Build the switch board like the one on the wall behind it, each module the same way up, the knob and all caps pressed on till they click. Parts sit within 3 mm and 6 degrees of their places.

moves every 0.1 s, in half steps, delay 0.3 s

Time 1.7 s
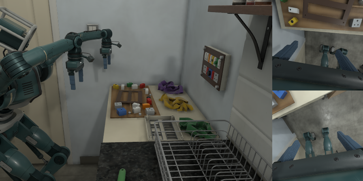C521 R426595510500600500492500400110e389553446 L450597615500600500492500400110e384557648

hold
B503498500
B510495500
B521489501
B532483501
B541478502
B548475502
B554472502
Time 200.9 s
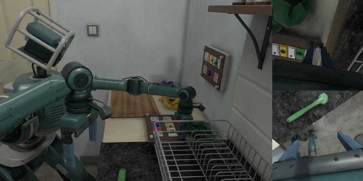C521 R464595374499600500472500404110e403568343 L556643472500600500504500400022e499598521

L499438504
L489420519500500500540
L471416545500500500540
L453426574500500500540e492474602
L441442595500500500535e481468625
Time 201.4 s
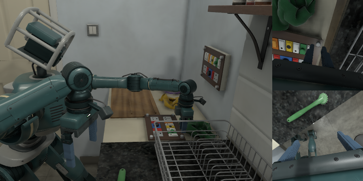C521 R464595374499600500472500404110e403568343 L555633473500600500504500400022e499593521

L433458605e463460638
L427470609499500502500e451468636
L426478611e442476626
L426482611e436488615
L426480611e432496603
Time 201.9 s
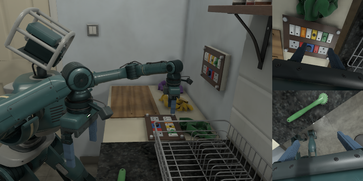C521 R464595374499600500472500404110e403569343 L541617495501600500504500400067e495585546

L426480613
L426480613
L428478614
L438482597499500502500
L454488571
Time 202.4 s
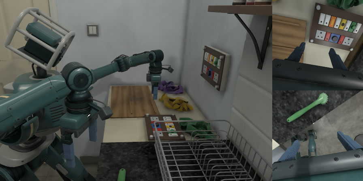C521 R464595374499600500472500404110e403569343 L522611524501600500504500400070e478582576

L468490550e455500528
L471492543e457494524
L471492543e456490522
L476494536e461490518
L483494528e472496513
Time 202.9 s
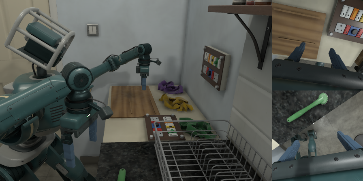C521 R464595374499600500472500404110e403569343 L510607545501600500504500400070e461586591

L485496522e478496509
L485496522e478496509
L485494522e478498509
L490496515e485496505
hold
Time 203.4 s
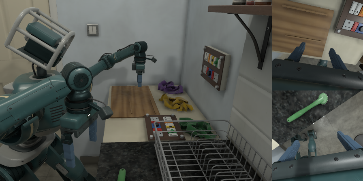C521 R464595374499600500472500404110e403568343 L504606553500600500504500400070e452585595

hold
hold
hold
L508502490500500500460
L515506476500500500460
L529510455500500500460e526464482
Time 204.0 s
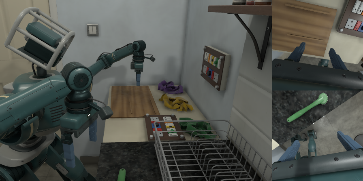C521 R464595374499600500472500404110e403568343 L502605556500600500504500400070e449584596

L544512433500500500467e545458470
L560518409e567448452
L570520394
L575522385
L576522383
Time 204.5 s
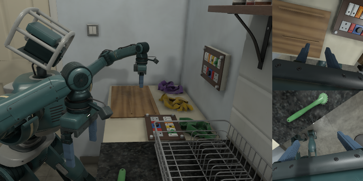C521 R464595374499600500472500404110e403569343 L508607547500600501504501400041e454577593

L576522381
L576522383e573472391
L576522383e568482382
L576522383e563498378
L575524385e558512374
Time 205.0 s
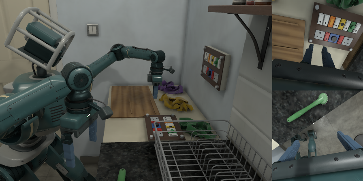C521 R464595374499600500472500404110e403568343 L527613517499600501504501400026e475563571

L572528392e549526373
L561532410e536532387
L548534428
L536534449
L526534465
